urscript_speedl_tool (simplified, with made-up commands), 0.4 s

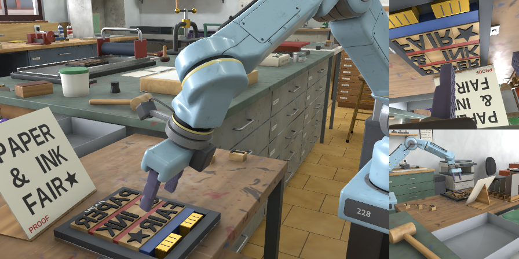R -38 259 532, -32 93 17, -47 1 -88, 55. Base. Camera 388, 0 30 95, 100 0 0

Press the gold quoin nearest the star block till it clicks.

speedl(in_tool([0.043, -0.142, -0.128, -0.01, 0.52, -0.01]), a=5)
rq_move(1)
set_base([0.000, 0.000, 0.000])
